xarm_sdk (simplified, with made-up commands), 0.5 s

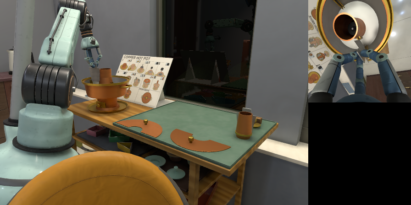R 300 534 235, 12 -16 -98, -80 57 -19, 0, tips 0 -7 145, 10 6 146, -5 3 145. Base. Camera -163 -704 389, 55 79 -28, 82 -57 -1
arm.set_servo_cartesian([299.6, 534.5, 235.1, -169.0, -3.3, -125.9])
arm.set_gripper_position(1)
arm.move_thumb(0.0, -6.7, 145.3)
arm.move_index(10.2, 5.6, 146.2)
arm.move_middle(-4.9, 3.2, 145.1)
base.move(0.0, 0.0, 0.0)

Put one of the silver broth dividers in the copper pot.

arm.set_servo_cartesian([299.6, 534.5, 223.5, -169.3, -3.7, -125.8])
arm.set_gripper_position(0)
arm.move_thumb(0.0, 2.3, 140.2)
arm.move_index(-3.6, -2.5, 137.3)
arm.move_middle(6.5, -3.2, 137.4)
base.move(-0.1, 0.1, 0.0)
